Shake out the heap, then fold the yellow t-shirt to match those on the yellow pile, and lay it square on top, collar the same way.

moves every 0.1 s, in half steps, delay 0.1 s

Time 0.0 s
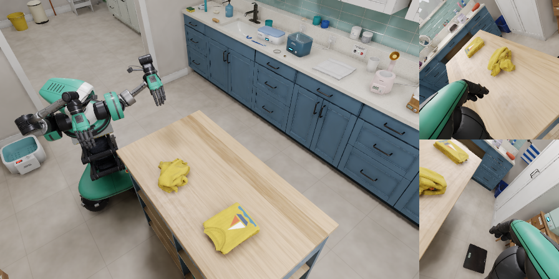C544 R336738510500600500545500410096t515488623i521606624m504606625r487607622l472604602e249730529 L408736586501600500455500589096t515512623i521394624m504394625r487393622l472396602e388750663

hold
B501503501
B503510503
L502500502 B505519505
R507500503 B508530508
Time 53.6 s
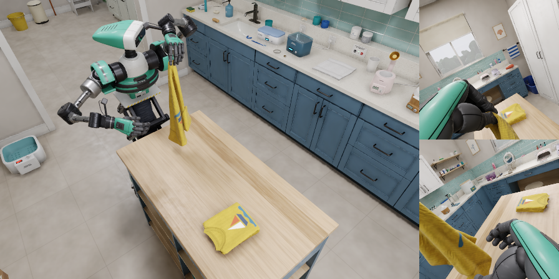C544 R405721518561543567574500433060t515509624i521585626m504584625r487585622l473587609e295731552 L447658546500585448456547577000t516457625i522446627m504453625r488453622l472451610e456665665

R500500502502500500500 L500498502500498500500
R501500504 L501498504498494502500
R501502506502498498500 L502500508498490502500
R500502508502498498500 L502500510496488503500
R500504512504498497500 L500498512496484503500
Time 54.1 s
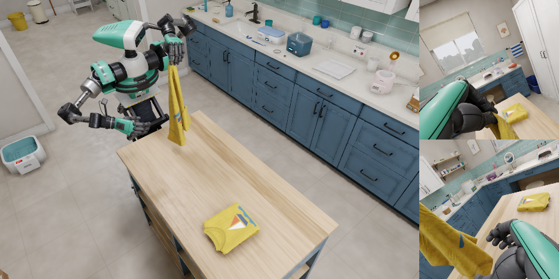C544 R405721519561541568575500433060t515509624i521585626m504584625r487585622l473587609e295732552 L448658546502585447452547574000t516457625i522446627m504453625r488453622l472451610e455665666

R501504514505498497500 L501500514495482505500
R503506514505498495500 L503502516495478505500
R503506514505498495500 L504502518495476505500
R502506518505496495500 L502500518493474507500e495494503
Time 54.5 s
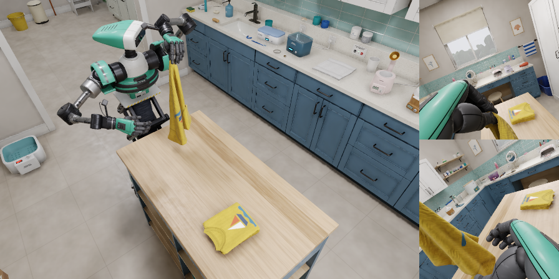C544 R405722522561537570575501434060t515509624i521585626m504584625r487585622l473587609e294733553 L448658549506583444441548565000t516457625i522446627m504453625r488453622l472451610e454663668

R502506520507496494500 L502500520493472507500e496496501
R502508518507496494500 L504502520493470507500e497498496
R504508518507498494500 L502502520493470507500e494498493
R502508518507496496500 L502502518493470507500e492498491
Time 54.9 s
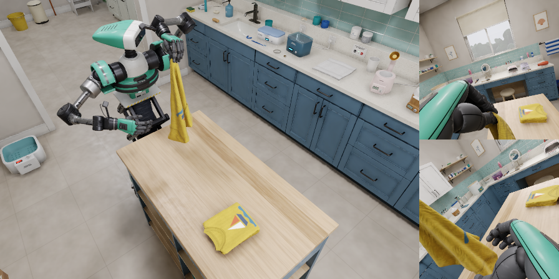C544 R405723525560532573577501436060t515509624i521585626m504584625r487585622l473587609e293734554 L449658553513580442427548549000t516457625i522446627m504454625r488453622l472451610e453662669

R502508518507496496500 L504502518493472507500e492498489
R502506518507496494500 L502500518493472507500e493498487
R504506520507498494500 L502502520495470507500e491498487
R504508520507498494500 L502502520493470507500e484492491
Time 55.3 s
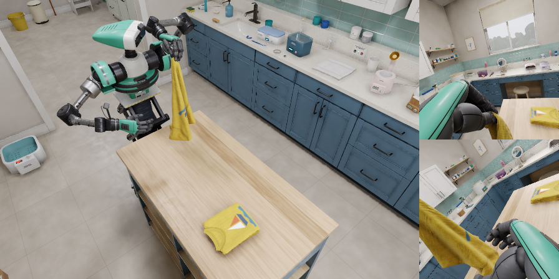C544 R406725529559526576579501438060t515509624i521585626m504584625r487585622l473587609e292736555 L450659557521578441416545530000t516457625i522446627m504454625r488453622l472451610e452661667

R502508518507496494500 L504502518493472507500
R502508518505496495500 L502502518493472507500
R502506520505496495500 L504502518493470507500
R504508520507496494500e495502503 L504502518493470507500
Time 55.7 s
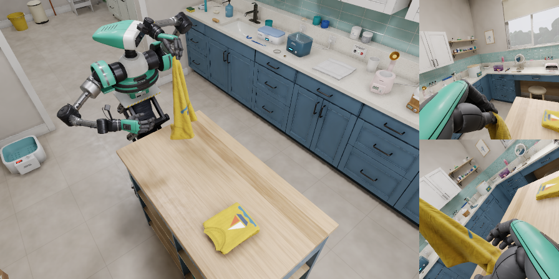C544 R406726533558521579580501440060t515509624i521585626m504584625r487585622l473587609e291738556 L451659561529576442410542510000t516456625i522446627m504454625r488453622l472451610e449660666

R504506520507496494500e495502503 L504500518495470507500
R504508518507496494500 L502500518493472507500
R502508518507498494500 L502502520493472507500
R502508520507498494500 L504502520493470507500
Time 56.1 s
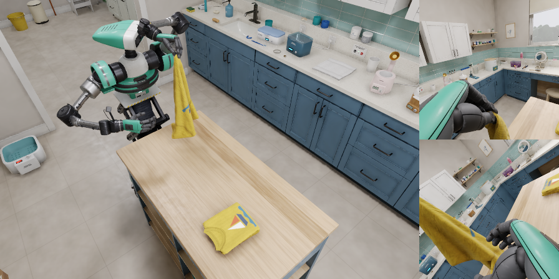C544 R407728537557514581582501442060t515509624i521585626m504584625r487585622l473587609e290739557 L452660564536575445408537490000t516456625i522445627m504454625r488453622l472451610e445658663

R502506520507496494500 L504502518493470507500
R504506520507496494500 L502502518493472507500
R504508518505496497500e501518506 L504502518493472507500e477492488
R504508518505496497500e504522507 L503500516493472507500e471490490
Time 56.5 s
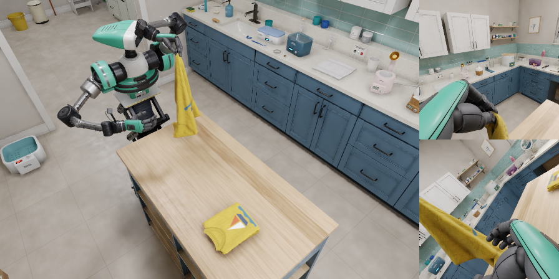C544 R408729541556508583583501444060t515509624i521585626m504584625r487585622l473587609e289741558 L453660568543575449410531469000t516456625i522445627m504454625r488453622l472451610e441658660

R502506518505496495500e504522507 L503500516493472507500e473492489
R501506516505498495500e502520508 L501500514495476507500
R503506514505498497500e504520507 L503500514497480507500
R502504512505498497500e504520507 L502500512497482505500
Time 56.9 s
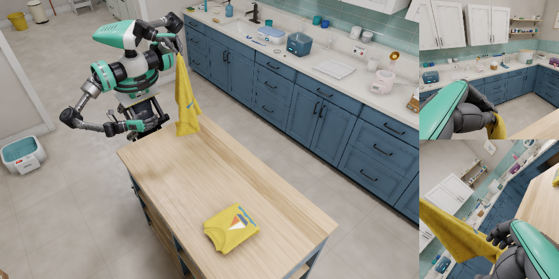C544 R408730544554504584584500446060t515509624i521585626m504584625r487585622l473587609e290745559 L453660571548575454416525452000t516456625i522445627m504454625r488453622l472451610e437656658

R502502510504498497500e505518505 L502500508496486503500e487498495
R502502508502498498500e505516505 L501500506496490503500e485496499
R501502506e505514503 L501498506498492502500
hold
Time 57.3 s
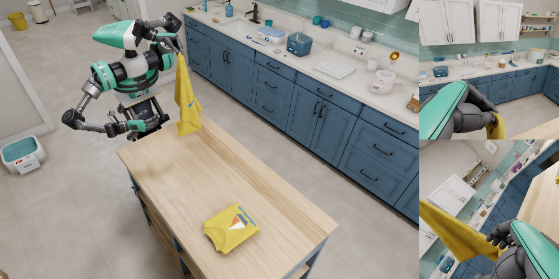C544 R408731546553501585585500447060t515509624i521585626m504584625r487585622l473587609e291749560 L454660573550575457420521444000t516456625i522445627m504455625r488453622l472451610e434656656

L500500502500498500500
hold
hold
hold
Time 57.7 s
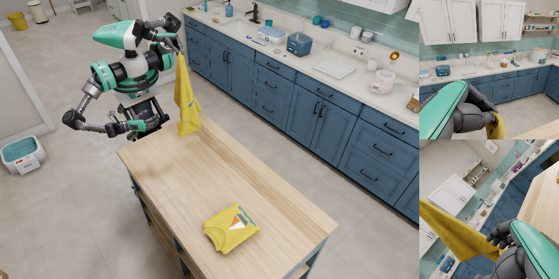C544 R408731546553501585585500447060t515509624i521585626m504584625r487585622l473587609e291750561 L454661573551575458421521443000t516456625i522445627m504455625r488453622l472451610e433656656

hold
hold
hold
hold
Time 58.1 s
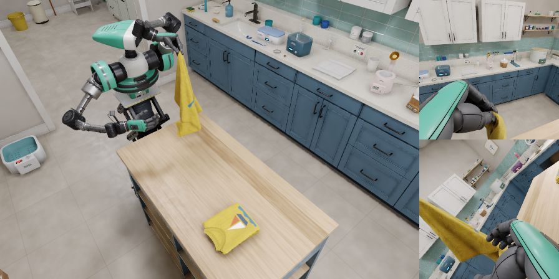C544 R408731546553501585585500447060t515509624i521585626m504584625r487585622l473587609e291750561 L454661573551575458421521443000t516456625i522445627m504455625r488453622l472451610e433656656

hold
hold
hold
hold
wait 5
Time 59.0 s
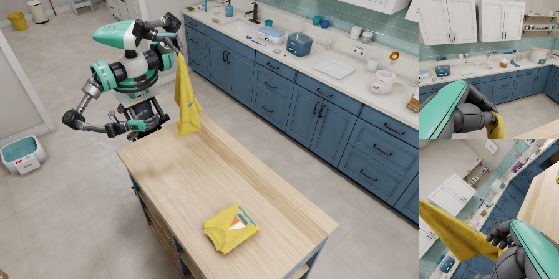C544 R408731546553501585585500447060t515509624i521585626m504584625r487585622l473587609e291750561 L454661573551575458421521443000t516456625i522445627m504455625r488453622l472451610e433656656

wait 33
Re512524510
Re522546516
R500500502e531556520
Re535556519 L500500500
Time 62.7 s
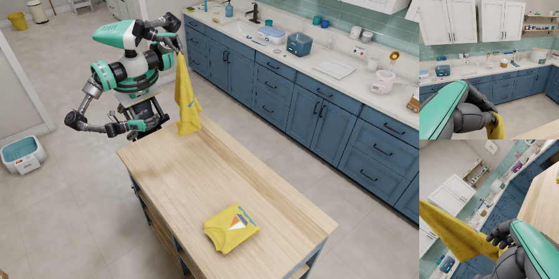C544 R408731546553501585585500447060t515509624i521585626m504584625r487585622l473587609e293754562 L454660573551575458421521443000t516456625i522445627m504455625r488453622l472451610e433656656

Re539554523
Re544552524
R498498502500502500500e531540522
R497498507500506500500e510524520
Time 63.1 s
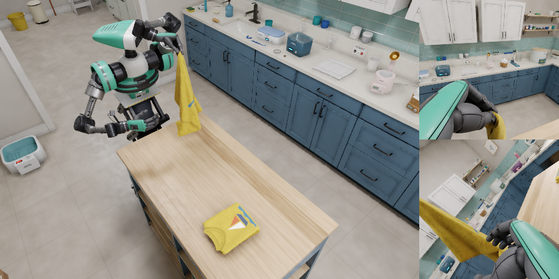C544 R408731546553500585585500447060t515509624i521585626m504584625r487585622l473587609e301765567 L454660573551575458421521443000t516456625i522445627m504455625r488453622l472451610e433656656

R495498513500512500500e484514520
R494496520498518500500e468506523
R499498525498524502500e458502525
R502494530498526500500e454496524
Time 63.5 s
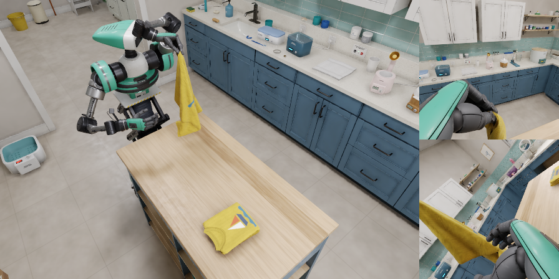C544 R408731548560501580580501440060t515509624i521585626m504584625r487585622l473587609e299769571 L454661573551575458421521443000t516456625i522445627m504455625r488453622l472451610e433656656

R509496535500526500500
R514494538500528502500
R518494539498528502500
R521494543498528500500
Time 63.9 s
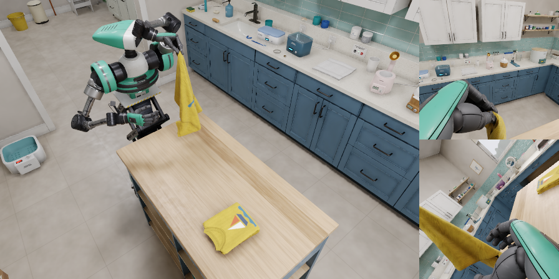C544 R410730554574502567567501426060t515509624i521585626m504584625r487585622l473587609e289767575 L454661573551575458421521443000t516456625i522445627m504455625r488453622l472451610e433656656

R524494546498526500500
R528492547498526500500
R534492546500526500500
R540492545500528500500
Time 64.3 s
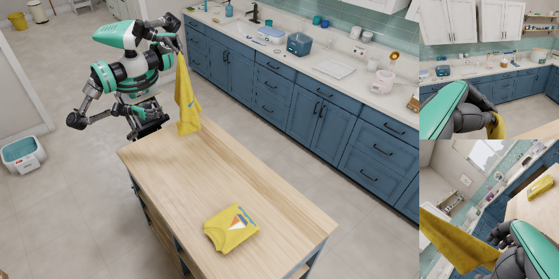C544 R415729563585504552552500415060t515509624i521585626m504584625r487585622l473587609e287766576 L454660573551575458421521443000t516456625i522445627m504455625r488453622l472451610e433656656

R546492546500526500500
R540490537500518500500
R524494519
R507498505498504500500
